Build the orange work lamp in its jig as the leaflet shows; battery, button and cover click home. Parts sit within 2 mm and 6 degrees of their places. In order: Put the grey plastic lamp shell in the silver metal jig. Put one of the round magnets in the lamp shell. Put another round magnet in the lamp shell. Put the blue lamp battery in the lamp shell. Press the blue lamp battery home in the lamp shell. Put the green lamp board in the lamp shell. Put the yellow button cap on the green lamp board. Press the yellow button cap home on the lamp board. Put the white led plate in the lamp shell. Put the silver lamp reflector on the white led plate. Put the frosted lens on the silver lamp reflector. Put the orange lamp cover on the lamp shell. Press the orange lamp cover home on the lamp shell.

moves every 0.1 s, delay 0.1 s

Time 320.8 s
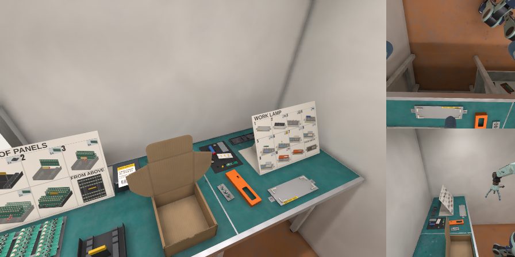C536 R634613287499600500401499512142t500418647i571541647m429541647e567513248 E507536

hold
R493500501500499500500
R483500503500496500500
R471500504500493500500
R462500506500491500500
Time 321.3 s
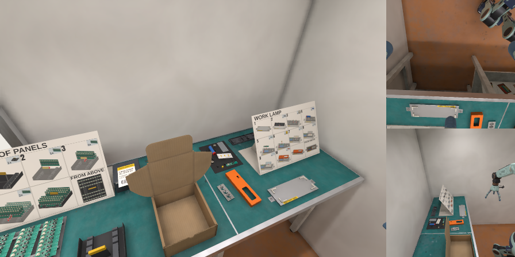C536 R625613288500600500400500505142t500418647i571541647m429541647e562512246 E507536

R465499505500492500500
R474499504500494501500
R486500502500497501500
R495501501
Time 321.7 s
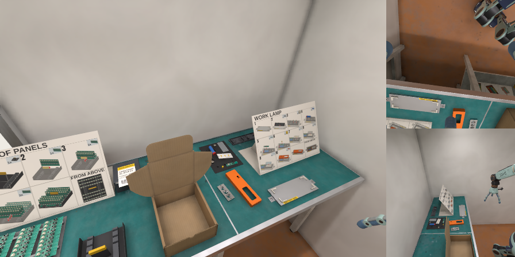C536 R615613290500600499400500497142t500418647i571541647m429541647e555510242 E507536

hold
R500500500
hold
R500497500
R500492501e500492500
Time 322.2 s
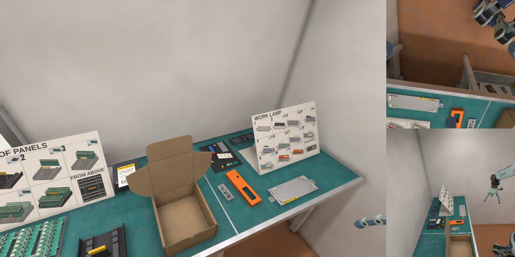C536 R615613290499600500400499497142t500418647i571541647m429541647e555510242 E507536

R500485501e501484500
R500478501e500479499
R500474501e498479497
R500476500e499480498
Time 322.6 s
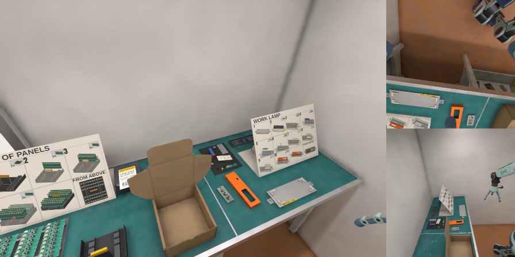C536 R615611291499600500400499497142t500418647i571541647m429541647e555509241 E507536

R500479500e500480499
R500481501501500500500e501479500
R500480501e501478500
R500480500e502477500
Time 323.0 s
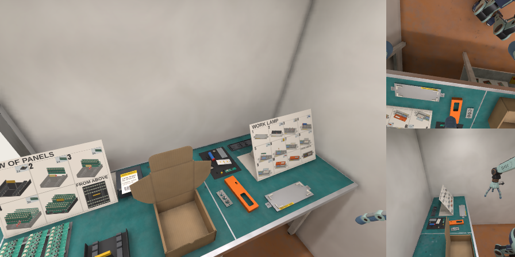C536 R615610291499600501400499497142t500418647i571541647m429541647e555508242 E507536

R500481500e503477501
R500481500e503476501
R500484500e504476502
R500492499499500500500e505482503
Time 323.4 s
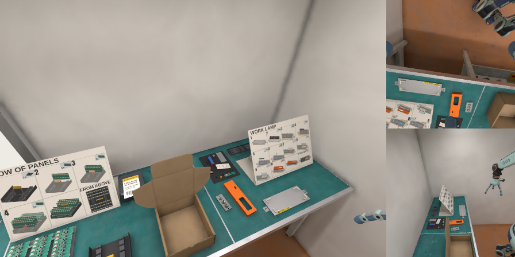C536 R615612292499600501400499497142t500418647i571541647m429541647e556508243 E507536

hold
R500501498
hold
R500498499
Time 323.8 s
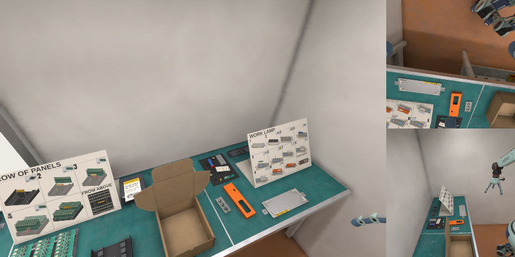C536 R615614291499600500400499497142t500418647i571541647m429541647e557509243 E507536

hold
B501499500
B503497502
B505494505
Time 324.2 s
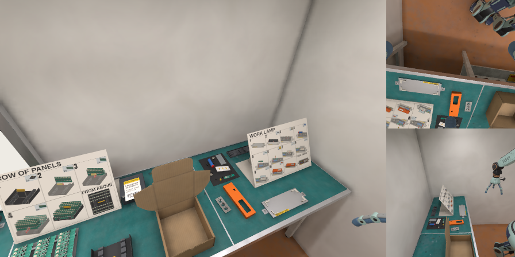C536 R615614292499600500400499497142t500418647i571541647m429541647e558509243 E507536

B508491508
B511487510
B513484512
B516481514
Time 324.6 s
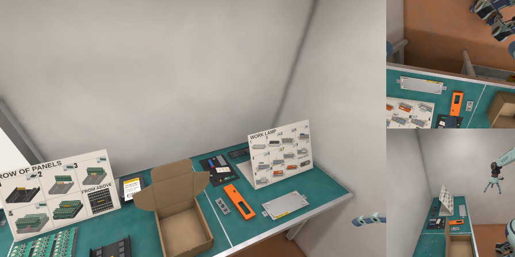C536 R615614292499600500400499497142t500418647i571541647m429541647e558509244 E507536

B519477517
B521475519
B523473521
B525471523
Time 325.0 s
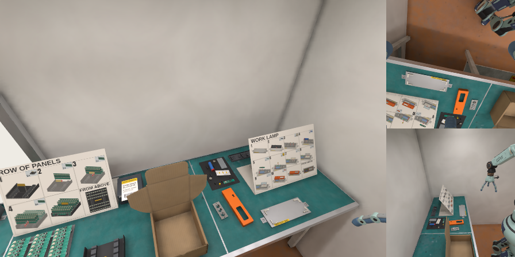C536 R615614292499600500400499497142t500418647i571541647m429541647e559509245 E507536

B527469524
B529467525
B530465526
B531464528
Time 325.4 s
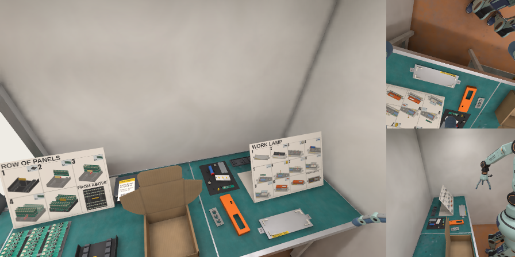C536 R615614292499600500400499497142t500418647i571541647m429541647e557509243 E507536

B531463529
B532463529
B533462529
B533462529
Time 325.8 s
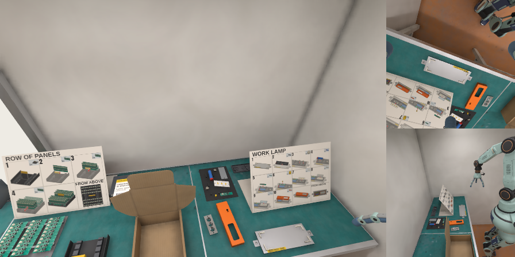C536 R615614292499600500400499497142t500418647i571541647m429541647e560509245 E507536

B532463528
B531464528
B531464528
B530465527
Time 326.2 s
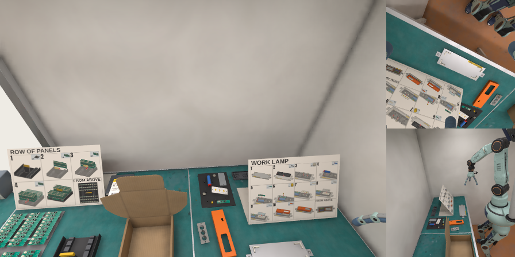C536 R615614292499600500400499497142t500418647i571541647m429541647e559509245 E507536

B528467525
B527468524
B525471523
B524473521
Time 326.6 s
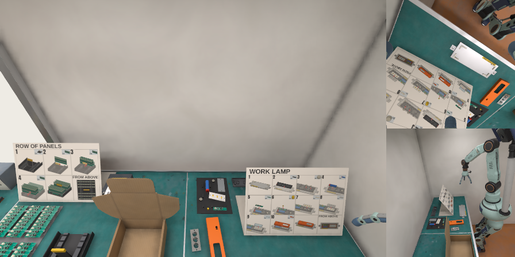C536 R615614292499600500400499497142t500418647i571541647m429541647e559509244 E507536

B522475519
B519477517
B516480515
B514484513
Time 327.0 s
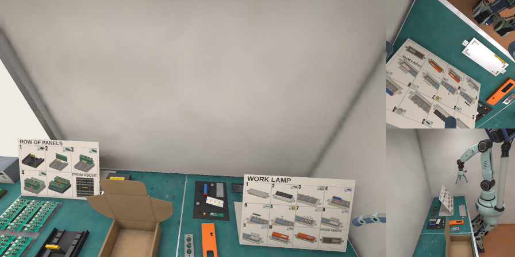C536 R615614291499600500400499497142t500418647i571541647m429541647e558509244 E507536

B511487511
B508490508
B506493505
B503496502
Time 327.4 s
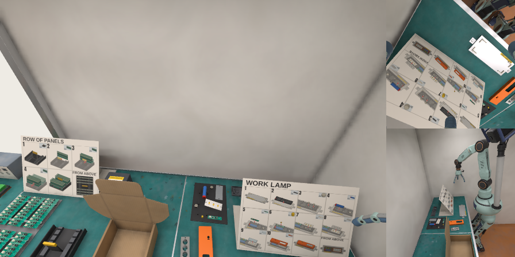C536 R615614292499600500400499497142t500418647i571541647m429541647e557509243 E507536

hold
hold
hold
hold
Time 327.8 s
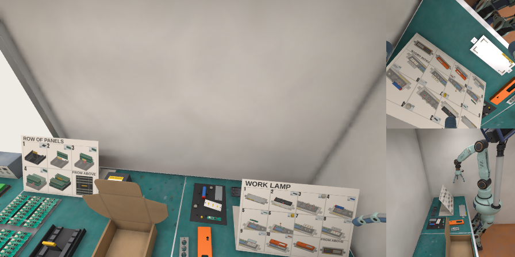C536 R615614292499600500400499497142t500418647i571541647m429541647e557509243 E507536

hold
E490509
E465530
E433557
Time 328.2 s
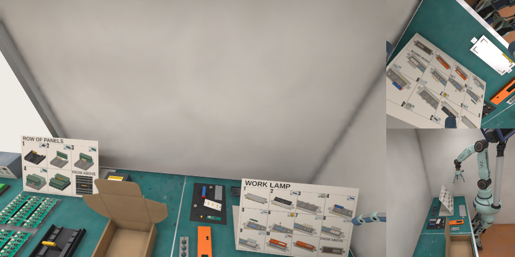C537 R614614294499600500400499495142t500418647i571541647m429541647e557509245 E505537

E407579
E399587
E412576
E442550
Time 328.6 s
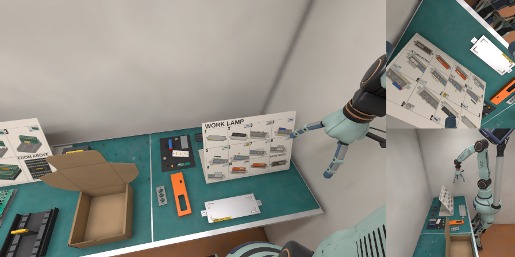C556 R582608338499600500409499459142t500418647i571541647m429541647e548503270 E484556

hold
hold
hold
hold
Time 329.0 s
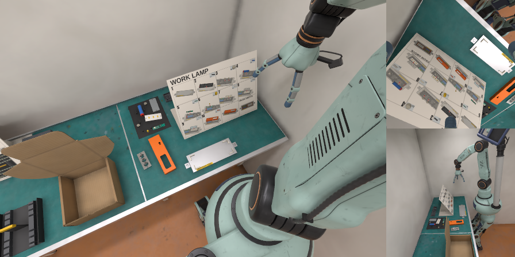C563 R567607351499600499416499446142t500418647i571541647m429541647e542502280 E475563

hold
hold
R494494505t500504500i496498500m504498500
R488489512500499500500t500512500i490494500m510494500
R481492519499498500500i490494500m510494500
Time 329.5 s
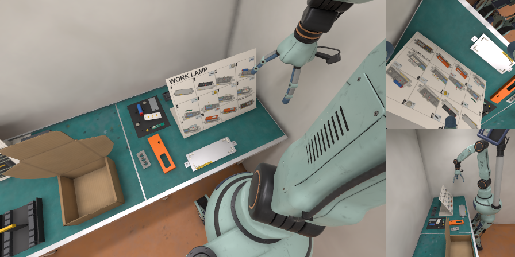C563 R564604354500600500416499445137t500423647i566538647m434538647e542502280 E475563

R476497525499498500500t500510499i491495499m509495499
R473500528499497500500t500506500i491495500m509495500
R472500528t500505500i490495500m510495500
R473501527500498501500t500505500i490494500m510494500
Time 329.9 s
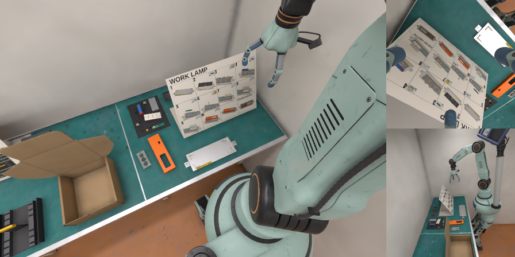C563 R552603365500600497418499442111t500434647i554531647m446531647e542504289 E475563

R473501527500497501500t500507500i490494500m510494500
R473501527499497501500t500508500i490494500m510494500
R473501527499498500500t500508500i490494500m510494500
R474502527500498500500t500508500i490494500m510494500
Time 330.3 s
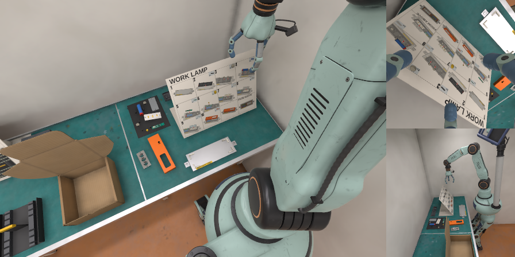C563 R539604378501600496421498439083t500445647i540523647m460523647e540507299 E475563

R473501527500498501500t500509500i490494500m510494500
R473501527500498501500t500509500i489494500m511494500
R473501527500497500500t500511500i489494500m511494500
R473501527499497500500t500512500i489494500m511494500
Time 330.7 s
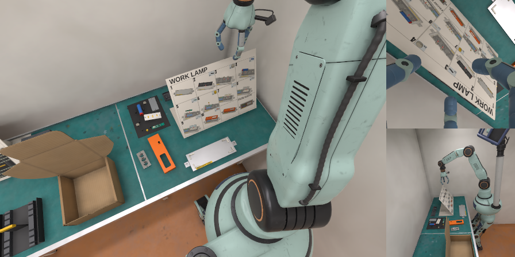C563 R529604389501600495423497436059t500455647i529517647m471517647e536513310 E475563

R473502527499498501500t500512500i489494500m511494500
R473503527500498501500t500512500i489494500m511494500
R473503526500497500500t500512500i495497500m505497500
R472505525500497500500t500512500i496497500m504497500
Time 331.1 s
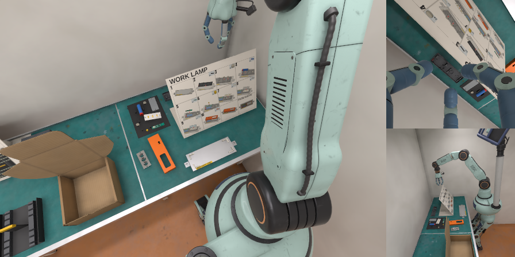C563 R517605401501600493426496433031t500470647i518511647m482511647e531522322 E475563

R473508525499497500500t500509499i498499499m502499499
R474513524499497500500t500507497i488493495m512493495
R474518522500497500500t500504500i499499500m501499500
R475522518500497500500t500507498i491495496m509495496
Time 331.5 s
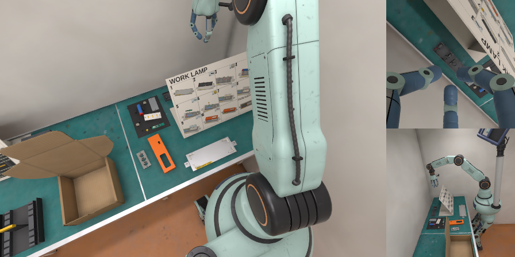C563 R504612412502600492429496430015t500481646i512507645m488507645e525534333 E475563

R477526515499497500500t500516493i483490488m517490488
R480530512499497500500t500500501i504502501m496502501
R483533508499497500500
R486535503500497500500i509507505m491507505
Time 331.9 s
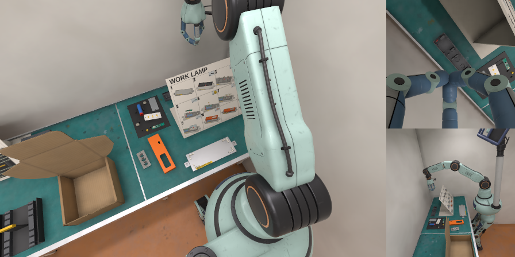C563 R496623416503599490432494427011t500485645i511506644m489506644e520546341 E475563

R489536500500497501500
R491537498500497500500
R493537496499498500500
R494537495499498500500
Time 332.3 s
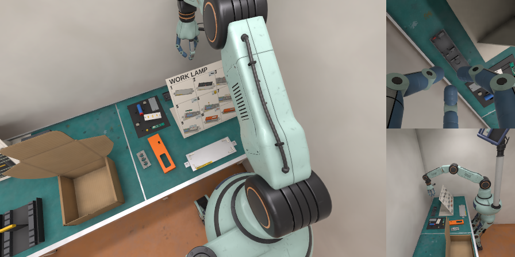C563 R492639415503599489435494424019t500482647i515509646m485509646e517553343 E475563

R494537495500497500500
R494537495500497500500
R494537495499498500500
R494537495499498500500
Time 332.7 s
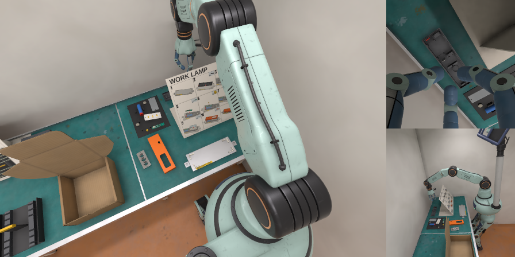C563 R489656413504599488438493422019t500482647i515509646m485509646e514559346 E475563

R494537495500498500500
R495536495500498500500
R495535495500498500500
R496528497500498500500
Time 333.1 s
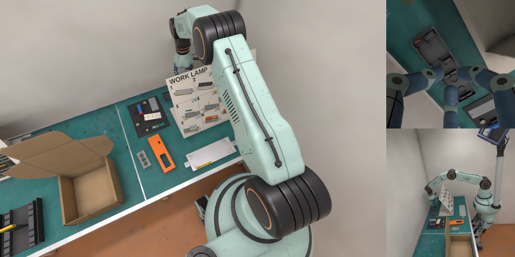C563 R487672411505599487441492420019t500482647i515509646m485509646e511568348 E475563

R497521498
R498518498500499500500
R498517498
R499515499
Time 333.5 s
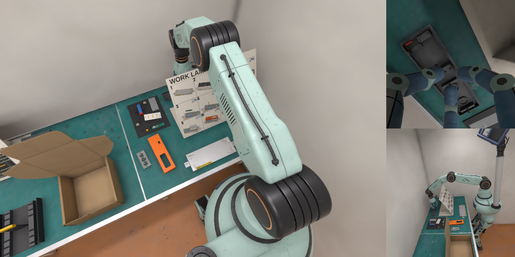C563 R486680410505599487442492419019t500482647i515509646m485509646e510574349 E475563

R500513500
R500508500
hold
hold
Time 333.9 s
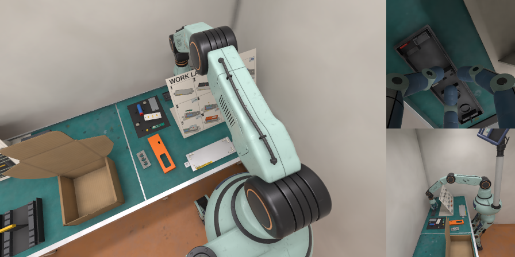C563 R486684410505599487442492419019t500482647i515509646m485509646e510576349 E475563

hold
R500506499
R500511498500500499500
R499513499
R499511500
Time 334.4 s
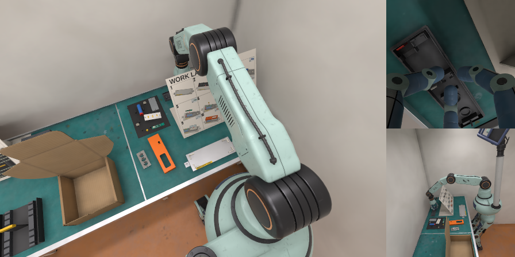C563 R486687409506599487442493419019t500482647i515509646m485509646e509579350 E475563

R500507500
R501504499
Rm498500501
Rt500505500i496498500m502498501
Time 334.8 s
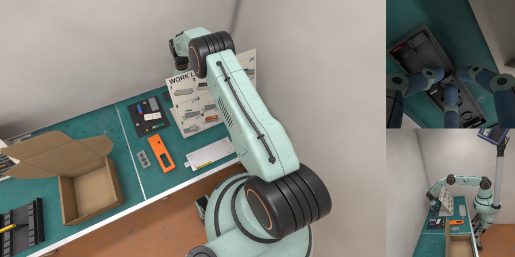C563 R485689410505599487442492419019t500482647i515509646m486509646e509579350 E475563

hold
Rt500505500i496498500m503498500
Rt500505500i496497500m499501500
Rt500505500i496497500
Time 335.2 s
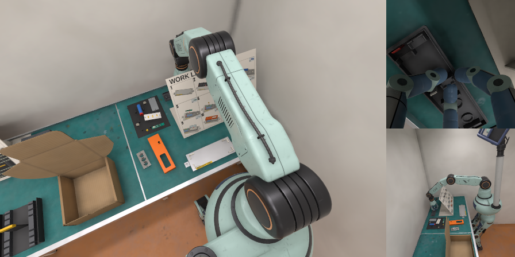C563 R486689409505599487442492419010t500488647i511507647m488506646e509580350 E475563

Rt500500499i496497500
Rt500502499i499499499m500500501
Rt500508496i491495494m509495496
Rt500516492i483490488m517490489
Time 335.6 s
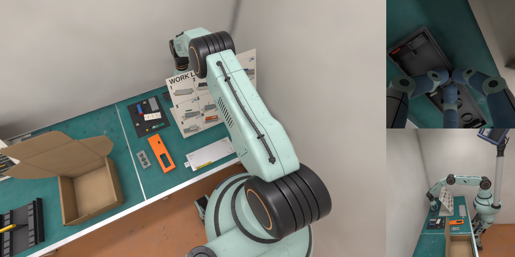C563 R486689409506599487442493419006t500490646i508505646m489506646e509580350 E475563

Rt500520488i478487483m523487483
Rt500519489m522487484
Ri479488485m521487485
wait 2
R500497500
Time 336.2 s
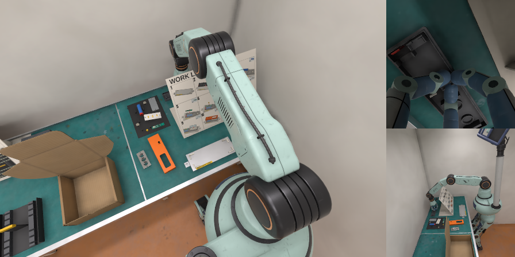C563 R486690409506599487442493419004t500491646i507505645m490506645e509580350 E475563

R500494500
R500490500
R500487500
R500486500
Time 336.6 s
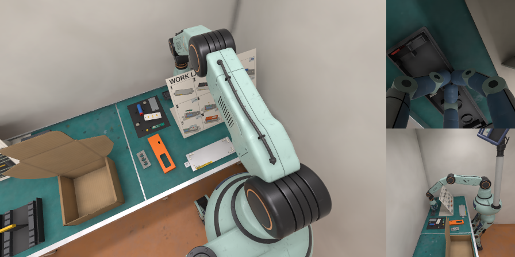C563 R486686409506599487442493419004t500491646i507505645m490506645e510577349 E475563

R500487500
R500492500
hold
hold
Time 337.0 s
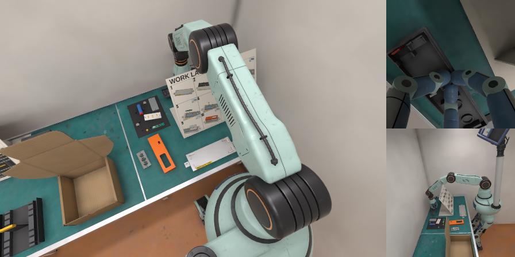C563 R486682409506599487442493419004t500491646i507505645m490506645e510574349 E475563

R500489500
R500475500i480489485m521486484
R500458500500501500500
R500446500500502500500
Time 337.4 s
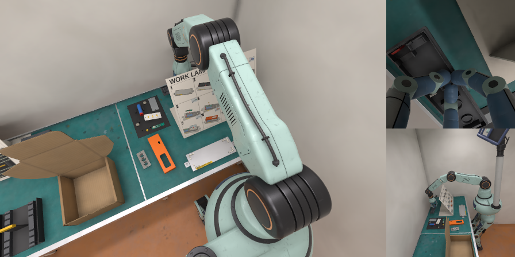C563 R486672409506599487441493419004t500491646i507505645m490506645e510567347 E475563

R500440500499503500500
R500436500499503500500
R501437500500503500500
R501436500500503500500
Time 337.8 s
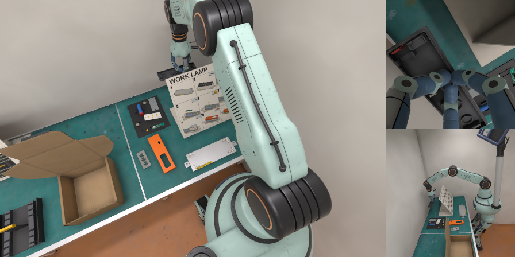C563 R486644409505599487438493422004t500491646i507505645m490506645e513552342 E475563

R502437498499504500500
R504438495499504500500
R509440489499504500500
R515445481499504499500
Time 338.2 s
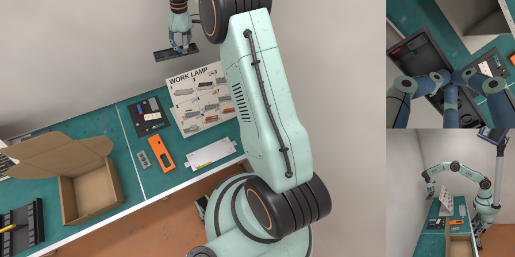C563 R488617407504599486433492426004t500491646i507505645m490506645e516540335 E475563

R525456470500504499500
R533471461500504500500
R537486454499504500500
R538499452499504500500t499517490i480489486m521485484
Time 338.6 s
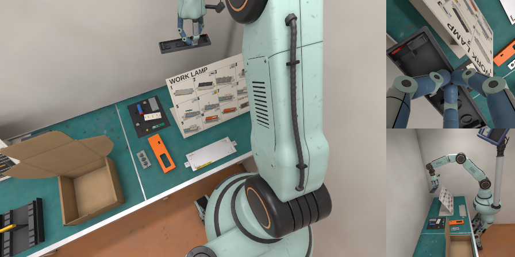C563 R501604391503599487429493430004t500491646i507505645m490506645e525521319 E475563

R539509452499503500500
R538515451499503499500
R536521452499503499500
R534525453499504500500
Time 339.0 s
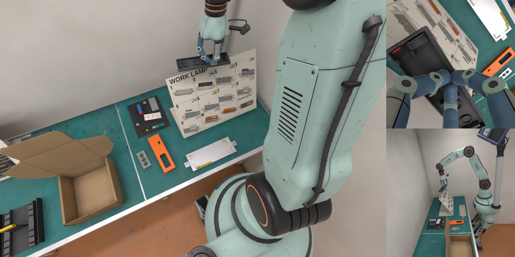C563 R519611367502599486425492434004t500491646i507505645m490506645e533509302 E475563

R532529454499504500500
R531531456500503499500
R527529461500502499500
R523524467499502499500
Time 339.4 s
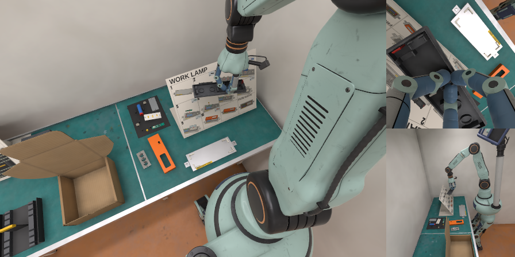C563 R532624349502599486422492438004t500491646i507505645m490506645e537505293 E475563

R517517477499502499500
R511511485500501500500
R505506492
hold
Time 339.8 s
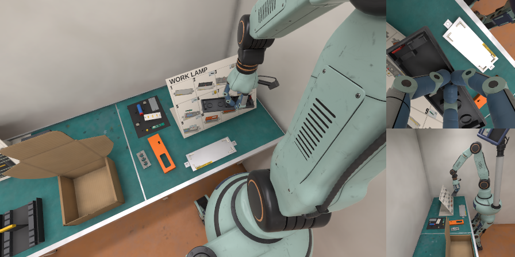C563 R536628343501599486421492439004t500491646i507505645m490506645e538504291 E475563

hold
hold
B500502500
B499506500
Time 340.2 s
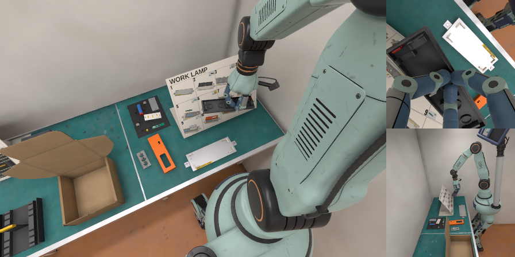C563 R536628343502599486421492439004t500491646i507505645m490506645e538504291 E475563

Rt499517490i481489487m521484483 B498513500
Rt499517490 B497520500
Rt499517490 B496525500
Rt499517490 B496529500
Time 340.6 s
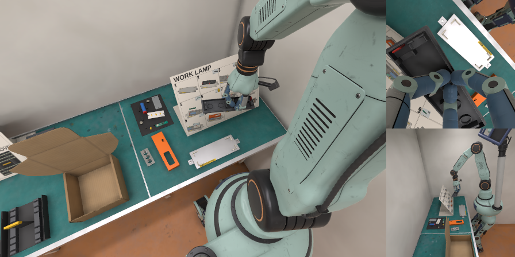C563 R536628343502599485421492439004t500491646i507505645m489506645e538504291 E475563

Rt499517490 B496532500
Rt499517490m522485483 B495534500
Rt499518490 B495533500
Rt499518490 B495532500
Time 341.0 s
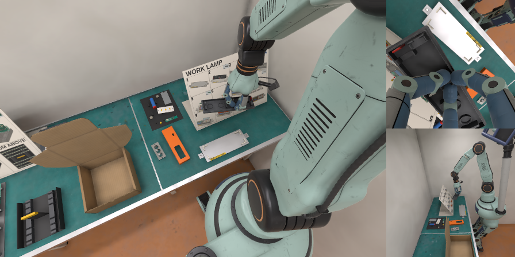C563 R536628343502599486421493439004t500491646i507505645m489506645e539504291 E475563

Rt499518490 B496529500
Rt498518490i482489487 B497525500
Rt498518489 B497519500
Rt498518489 B498513500
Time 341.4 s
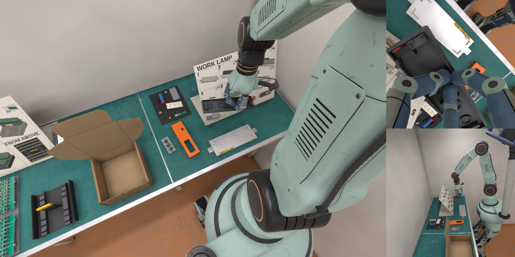C563 R536628343502599486421493439004t500491646i507505645m489506645e540504291 E475563

Rt498518489 B499506500
Rt498518489
Rt498518489m522484482
Rt498518489
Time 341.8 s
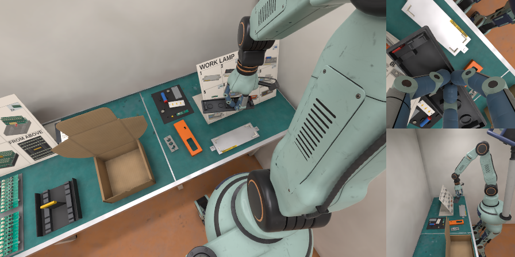C563 R536628343502599485421492439004t500491646i507505645m489506645e538504291 E475563

Rt498518489
Rt498518489
Rt498518489
Rt498518489
Rt498518489i483489488
Rt498518489
